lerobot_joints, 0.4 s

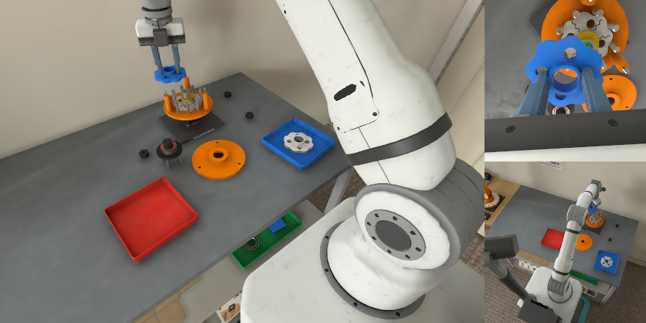R joints -2 43 71 0 66 30, 712 23 197, 0 0 -100, -46 -89 0, 36. Torso joints 481. Base. Camera 44 282 541, 55 -43 -72, -61 -79 0
{"j1.pos": -2.1, "j2.pos": 43.1, "j3.pos": 71.2, "j4.pos": -0.2, "j5.pos": 65.9, "j6.pos": 29.8, "grip.pos": 33, "t1.pos": 481.4, "forward.pos": 0.0, "left.pos": 0.0, "turn_left.pos": 0.0}

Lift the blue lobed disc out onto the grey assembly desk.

{"j1.pos": -11.0, "j2.pos": 50.4, "j3.pos": 61.7, "j4.pos": -0.1, "j5.pos": 68.1, "j6.pos": 38.6, "grip.pos": 23, "t1.pos": 481.3, "forward.pos": 0.1, "left.pos": 0.0, "turn_left.pos": 0.0}
